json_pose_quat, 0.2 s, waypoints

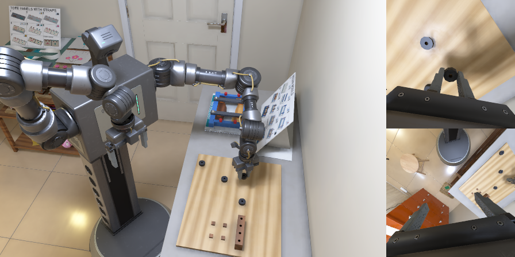R 364 -130 494, 0 0 -100, 0 100 0, 110. L 498 351 77, 0 0 -100, 42 91 0, 31. Base. Camera 1041 -512 1282, -52 52 -67, 71 70 -1
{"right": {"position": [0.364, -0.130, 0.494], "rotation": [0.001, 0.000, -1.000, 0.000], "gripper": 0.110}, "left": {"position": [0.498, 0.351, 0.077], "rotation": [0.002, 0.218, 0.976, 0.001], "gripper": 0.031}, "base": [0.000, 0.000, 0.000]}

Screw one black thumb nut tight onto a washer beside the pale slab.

{"left": {"position": [0.499, 0.351, 0.107], "rotation": [0.000, 0.218, 0.976, 0.001], "gripper": 0.018}}
